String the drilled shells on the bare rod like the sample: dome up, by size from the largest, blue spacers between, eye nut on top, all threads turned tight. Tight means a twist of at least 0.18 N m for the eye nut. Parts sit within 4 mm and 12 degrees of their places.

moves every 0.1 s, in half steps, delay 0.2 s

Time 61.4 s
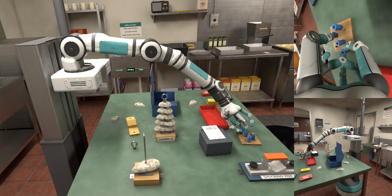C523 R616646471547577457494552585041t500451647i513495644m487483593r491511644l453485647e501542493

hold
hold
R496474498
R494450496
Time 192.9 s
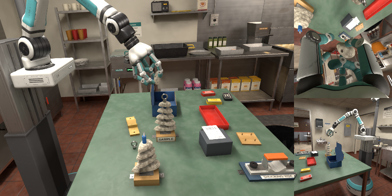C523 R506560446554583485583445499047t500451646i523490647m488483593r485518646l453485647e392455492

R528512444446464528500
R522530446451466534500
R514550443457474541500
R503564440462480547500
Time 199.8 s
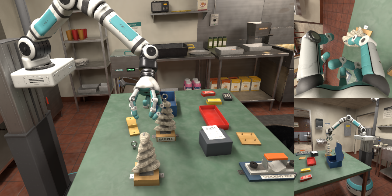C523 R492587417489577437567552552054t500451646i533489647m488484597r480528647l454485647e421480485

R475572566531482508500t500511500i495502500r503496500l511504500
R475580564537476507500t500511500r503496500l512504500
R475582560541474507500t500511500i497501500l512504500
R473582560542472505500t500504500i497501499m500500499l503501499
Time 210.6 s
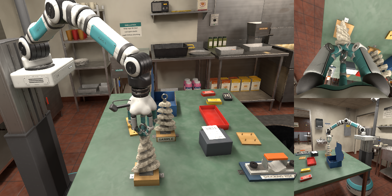C523 R490600407500600500559500581012t500489646i513496646m509512646r491512646l487497646e417493462

R498502502500604500500
R498502502500606500500
R498502500500606500500
R498502500500604500500
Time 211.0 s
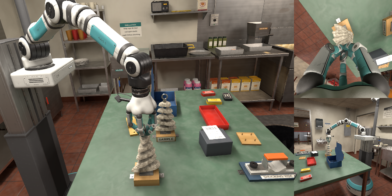C523 R490600407500600500600500505012t500489647i513496646m509512646r492513646l487497646e417493462

R498502500500604500500
R498502500500606500500m485483485l517505489
R498502500500606500500
R498502500500604500500
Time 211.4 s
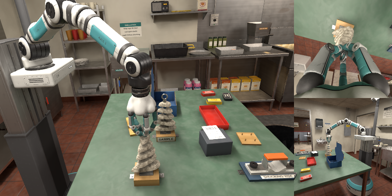C523 R490600407500600500574500432012t500489647i513496646m509512646r492513646l487497646e417493462

R498502500500604500500
R498502500500604500500
R496502498500606500500
R496502498498606500500
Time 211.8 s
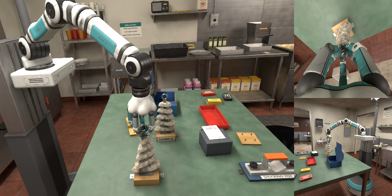C523 R491600407500600500503500400012t500489647i513496646m509512646r492513646l487497646e417493462

R496502500498604500500
R496502502500604500500
R496502500500606500500
R496502498500606500500i485509489m484484485r513484487l518504489
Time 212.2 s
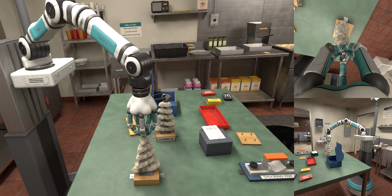C523 R491600407500600500431500428012t500489647i513496646m509512646r492513646l487497646e417493462

R496502500500604500500
R496502500500604500500
R496502500500598500500
R496502500500562500500
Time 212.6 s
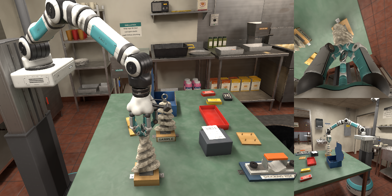C523 R491600407500600500400500499012t500489647i513496646m508512646r491512646l487496646e417493462

hold
Ri485508490m485483486l517506489
hold
R498498502
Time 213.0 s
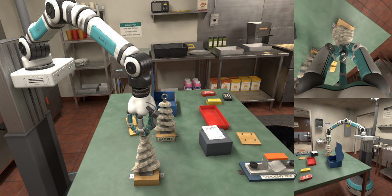C523 R491600407500600500410500544012t500489647i513496646m508512646r491512646l487496646e417493462

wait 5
R498498502
hold
Rm486484486r514485488l516505490
R496498502t500506497i493504496m493492494r507493495l508503496
R494502502500498500500t500499500i500500501m500499500r500499500l501500500
R494502500500492500500i501500500m500501500r499500500l499500500
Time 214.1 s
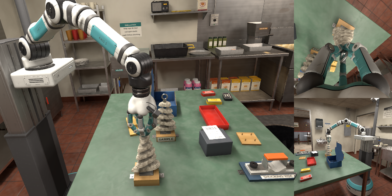C523 R491600407500600500410500544012t500489647i513496646m508512646r491512646l487496646e417493462

R496502500500486500500t500499500m500501500r500501500
R498504502498474500500i501500499r500501499l499500499
R498502502498458500500t500499499i501500499m501501499r500502499l499500499
R496498502500436500500t500495499i505498499m504504499r498504499l495498499
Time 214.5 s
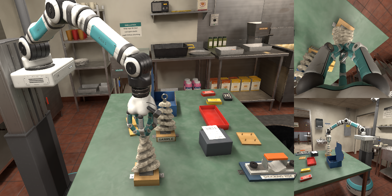C523 R491601407500600500407500536016t500486647i514496646m509514647r489513647l485496647e417493462

R496496500500414500500t500491499i507498500m505506500r496507500l493497500
R498496500500402500500t500491499i506498501m504505501r497505501l495498501
R498498502500398500500t500495500i503499501m502502501r499502501l498499501
R498498502500398500500t500499500m500499500
